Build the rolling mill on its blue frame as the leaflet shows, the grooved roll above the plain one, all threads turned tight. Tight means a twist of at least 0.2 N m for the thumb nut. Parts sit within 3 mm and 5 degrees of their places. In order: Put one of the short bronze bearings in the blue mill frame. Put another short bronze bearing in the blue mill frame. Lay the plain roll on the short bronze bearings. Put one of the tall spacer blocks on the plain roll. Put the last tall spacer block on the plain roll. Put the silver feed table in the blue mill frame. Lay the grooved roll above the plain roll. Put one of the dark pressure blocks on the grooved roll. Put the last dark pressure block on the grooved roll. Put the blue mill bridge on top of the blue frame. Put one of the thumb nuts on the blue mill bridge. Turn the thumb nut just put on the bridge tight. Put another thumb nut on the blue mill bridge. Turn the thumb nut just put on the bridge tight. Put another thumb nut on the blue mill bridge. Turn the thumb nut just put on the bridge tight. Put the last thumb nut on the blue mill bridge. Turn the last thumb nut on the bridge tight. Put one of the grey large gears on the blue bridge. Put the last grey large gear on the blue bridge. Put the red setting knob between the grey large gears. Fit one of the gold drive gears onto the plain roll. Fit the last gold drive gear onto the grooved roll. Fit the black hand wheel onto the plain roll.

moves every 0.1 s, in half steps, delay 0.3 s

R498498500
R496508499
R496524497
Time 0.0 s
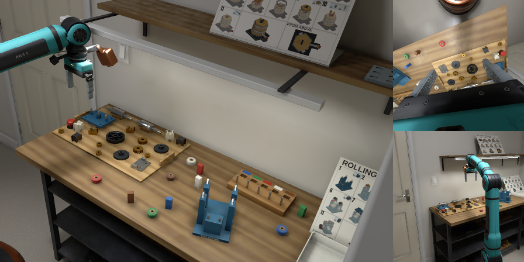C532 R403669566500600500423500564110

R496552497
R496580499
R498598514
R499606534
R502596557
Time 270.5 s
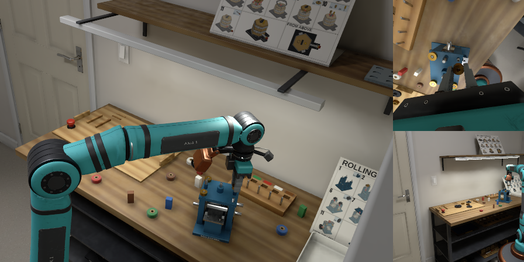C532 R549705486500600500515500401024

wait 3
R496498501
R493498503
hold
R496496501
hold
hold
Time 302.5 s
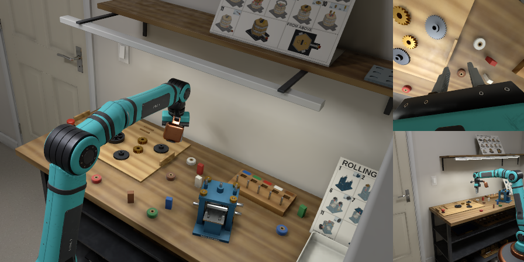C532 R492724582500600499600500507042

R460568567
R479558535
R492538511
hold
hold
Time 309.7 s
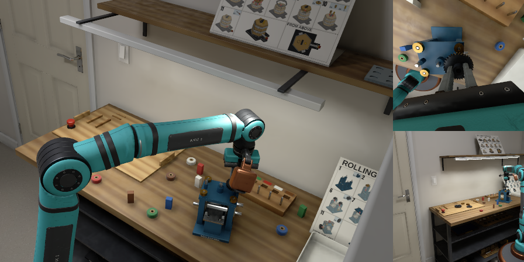C532 R551708496500600500600500502023

hold
hold
hold
R496498499500500500510
R496498499500500500509
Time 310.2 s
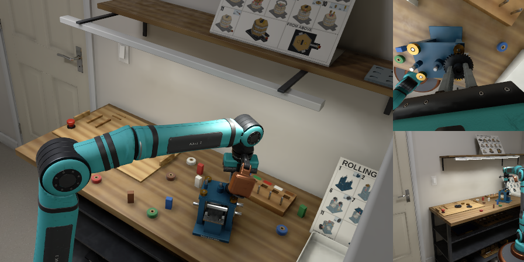C532 R551712496500600500600500502023

hold
R498498500
R498488500
R498470500
R489460521
R475464557
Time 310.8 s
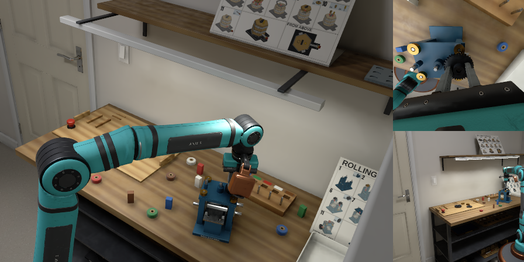C532 R551712496500600500600500502032

R452482594500498500510
R426504618
R399522622500496500500
R377530617
R364534609502496500500
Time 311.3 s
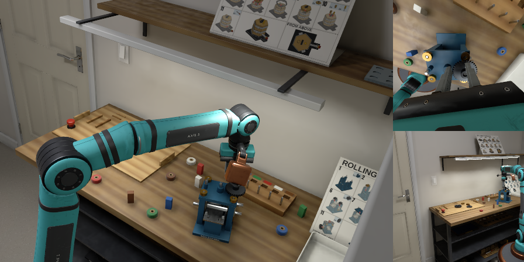C532 R546707505500600500600500502041

R359534604502496500500
R359536602502494500500
R359536602
R359536602502494502500
R359536602502494502500
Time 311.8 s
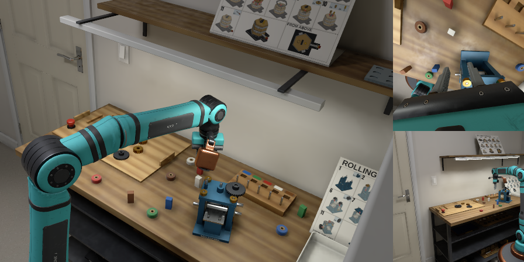C532 R522714528501600500600499504042

R359536602502492502500
R358538600502490502500
R356538598502486500500
R354538596500480500500
R354538596500476502500
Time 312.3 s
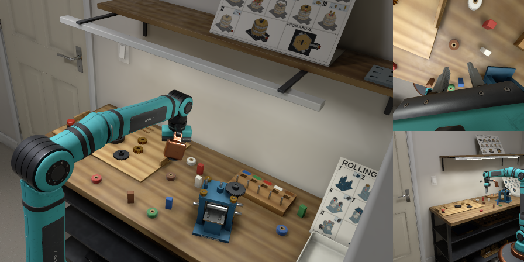C532 R493721549500600500600500509042

R355540594502472502500
R355540592502468502500
R353540589502464502500
R360540586502464502500
R371542578502466502500
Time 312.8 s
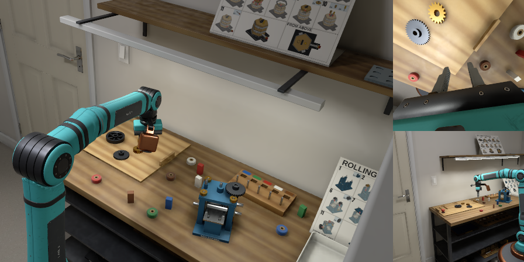C532 R464730569501600499597500523042

R400544560502474502500
R438546535
R471540516
R491524503502496500500
hold
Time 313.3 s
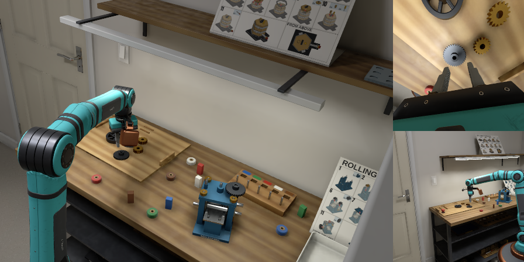C532 R438738585500600499590500544042

hold
R500500498500500500500
hold
R500502498
R501516496
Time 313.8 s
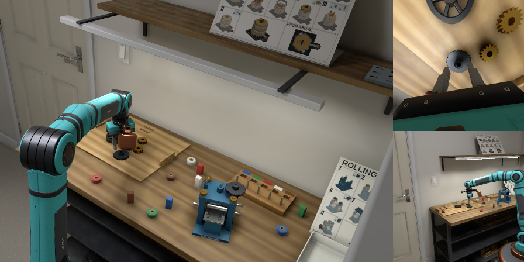C532 R436743586500600500589500546042

R501532496
R501540496
R500538498
R500524498
R500512498500500500460
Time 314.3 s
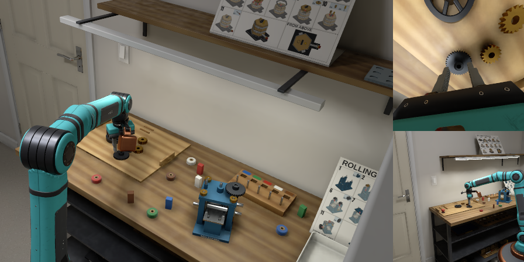C532 R436746586500600500589500546042

R501502496500500500460
R499498496500500500468
hold
R500494498
R500480498
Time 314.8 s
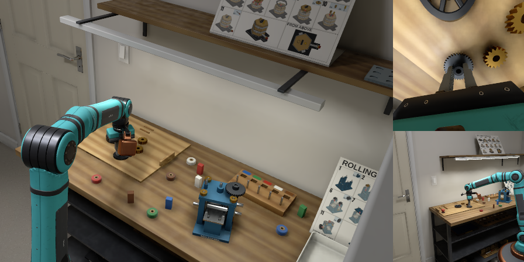C532 R436751586500600500589500546022

R503458494
R519432481
R538412461502502500500
R564402437
R583398417500504500500
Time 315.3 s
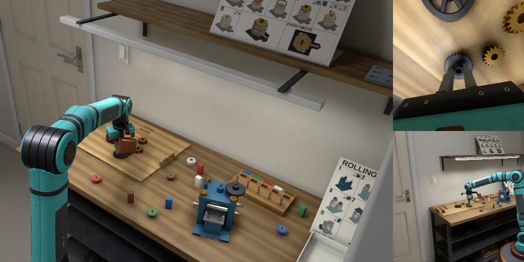C532 R436748585500600500589500546022

R600404402500504500500
R607410395
R611420391500504500500
R614428388
R616434386498504498500
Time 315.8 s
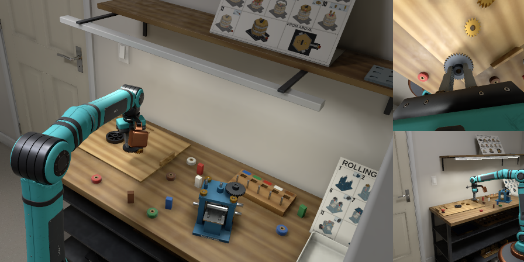C532 R451729572499600500590500544022

R616438386498504498500
R618438386498506498500
R618438384
R618438384
R616440384498504498500
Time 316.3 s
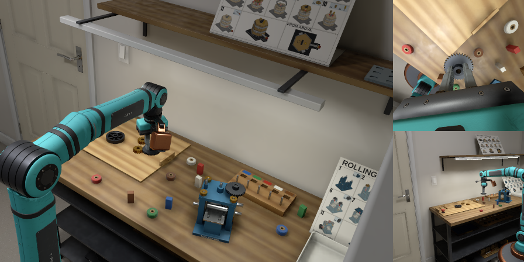C532 R474715550499600500591501542022

R618444384
R618448384498506498500
R621460380
R621472382500506500500
R614486388
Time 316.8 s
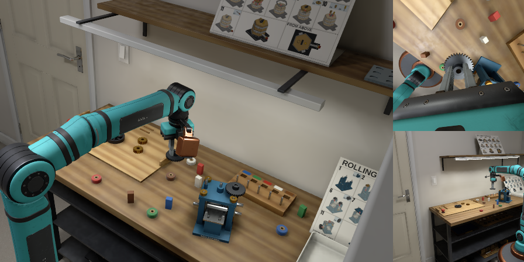C532 R499704527500600500592500540022

R600500402
R571518430498502498500
R538530459
R515526484
R503514494
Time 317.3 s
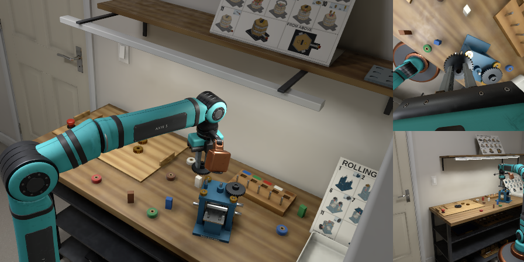C532 R522700505499600501593501537022

hold
hold
R498498500
hold
hold
R498508500500502500500
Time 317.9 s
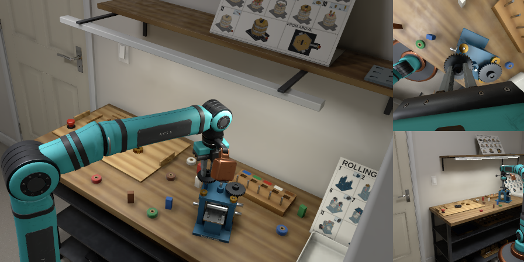C532 R525704502500600500593500537022

R496518499
R496526499
R496526499
R498526500
R498524500
R498518500
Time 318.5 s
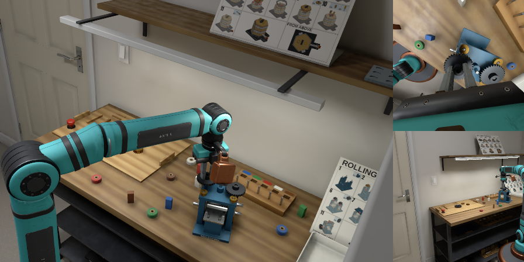C532 R525708502500600500593500536022

hold
hold
hold
R498500500500500500510
hold
hold
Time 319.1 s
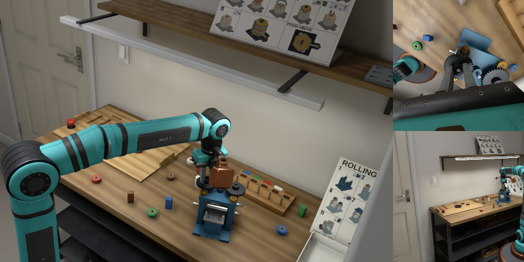C532 R525712502500600500593500536022

hold
R498488498
R498468498
R480458513500498500500
R449464541500494500500
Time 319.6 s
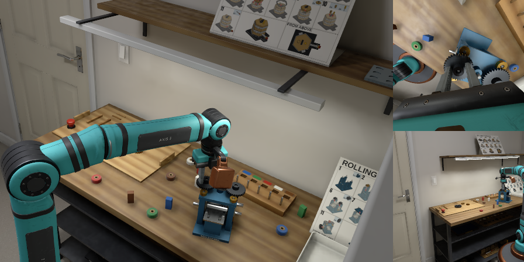C532 R525712502500600500593500536032

R415482570500490500500
R389500593500488500500
R375512607500486500500
R368518614500486500500
R366518615502484500523
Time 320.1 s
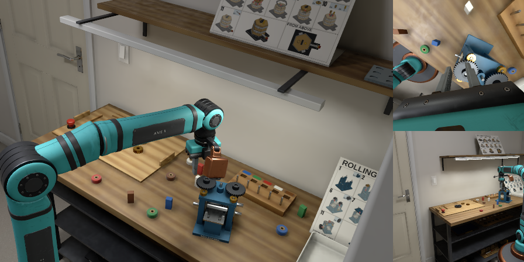C532 R517707509500600500592500539032

R364518615502484500500
R362516613502484502500
R362514615502484502500
R364512615502484502500
R363512617502484502500
